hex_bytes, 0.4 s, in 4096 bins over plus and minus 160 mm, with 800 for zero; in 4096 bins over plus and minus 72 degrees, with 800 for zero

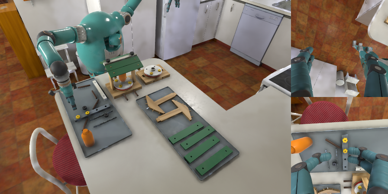R -394 718 694, 0 100 0, -52 0 85, 36, tips 0 -27 129, 12 26 131, -12 26 130. L 227 533 1642, 0 100 -1, -64 0 -77, 126, tips 0 75 145, 12 -74 147, -12 -74 147. Base. Camera 874, 0 69 72, 100 0 0

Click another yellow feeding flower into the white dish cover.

800800800800800800B6580080080080080080080080080080080080080080080000080080080080080080080080080069489A7FF
